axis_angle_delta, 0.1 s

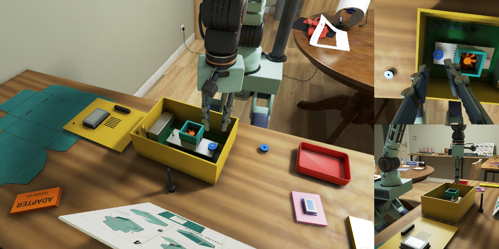R 501 -16 143, 0 0 -100, 24 -97 0, 32. Base. Camera 905 56 545, -66 -25 -71, -32 95 -4

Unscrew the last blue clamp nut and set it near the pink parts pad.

position: 0.1 -0.1 -1.2; rotation: -0.01 -0.07 -1.00 7.5
base: 0.0 0.0 0.0
